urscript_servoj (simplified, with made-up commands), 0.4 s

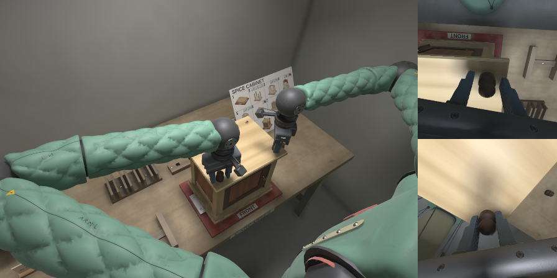R joints 76 54 -81 140 83 -95 -143, 497 -167 310, 0 -1 -100, 74 -67 0, 27. L joints 101 41 -107 138 87 -77 86, 495 83 309, 0 0 -100, 17 99 0, 44. Torso joints 735. Base. Camera 128 362 998, 57 -36 -74, -53 -85 1
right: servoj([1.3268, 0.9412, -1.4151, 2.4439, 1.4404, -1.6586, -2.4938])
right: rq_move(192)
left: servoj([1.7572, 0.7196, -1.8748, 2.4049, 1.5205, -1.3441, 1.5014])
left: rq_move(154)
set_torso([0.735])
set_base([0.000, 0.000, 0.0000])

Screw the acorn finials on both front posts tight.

right: servoj([1.3276, 0.9406, -1.4150, 2.4434, 1.4418, -1.6597, -2.4934])
right: rq_move(255)
left: servoj([1.7596, 0.7170, -1.8745, 2.4033, 1.5250, -1.3462, 2.0725])
left: rq_move(167)
set_torso([0.734])
set_base([0.000, 0.000, -0.0002])
